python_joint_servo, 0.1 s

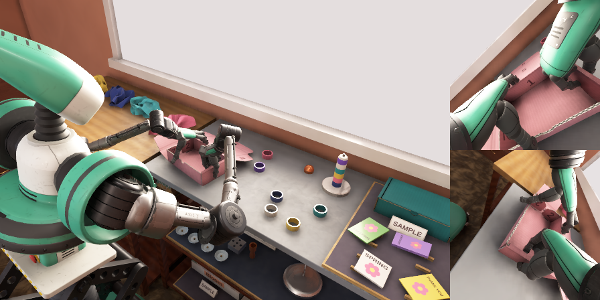R joints 58 27 -44 88 69 -84 -40, 532 -71 824, 1 -13 -99, 15 98 -12, 3, tips 15 31 124, 18 51 120, 6 45 59, -10 43 56, -22 42 51. L joints 47 24 -44 109 18 -84 41, 551 56 846, 8 -2 -100, -99 14 -8, 96, tips 15 36 106, 21 -130 108, 3 -130 108, -13 -130 104, -31 -125 83. Torso joints 201. Base. Camera -201 -716 1590, 65 52 -56, 63 -78 0
right.servo_j([1.010, 0.475, -0.773, 1.539, 1.209, -1.462, -0.704])
right.gripper.move(0.003)
right.move_thumb(0.015, 0.031, 0.124)
right.move_index(0.018, 0.051, 0.120)
right.move_middle(0.006, 0.045, 0.059)
right.move_ring(-0.010, 0.043, 0.056)
right.move_little(-0.022, 0.042, 0.051)
left.servo_j([0.814, 0.425, -0.761, 1.902, 0.313, -1.468, 0.717])
left.gripper.move(0.096)
left.move_thumb(0.015, 0.036, 0.106)
left.move_index(0.021, -0.130, 0.108)
left.move_middle(0.003, -0.130, 0.108)
left.move_ring(-0.013, -0.130, 0.104)
left.move_little(-0.031, -0.125, 0.083)
torso.move(0.201)
base.move(0.000, 0.000, 0.000)

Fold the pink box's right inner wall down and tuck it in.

right.servo_j([0.997, 0.472, -0.774, 1.512, 1.219, -1.448, -0.728])
right.gripper.move(0.000)
right.move_thumb(0.018, 0.064, 0.110)
right.move_index(0.019, 0.039, 0.115)
right.move_middle(0.006, 0.045, 0.063)
left.servo_j([0.826, 0.406, -0.767, 1.852, 0.355, -1.486, 0.695])
left.move_thumb(0.016, 0.035, 0.107)
left.move_index(0.023, -0.128, 0.109)
left.move_middle(0.006, -0.108, 0.117)
left.move_little(-0.030, -0.125, 0.083)
torso.move(0.199)
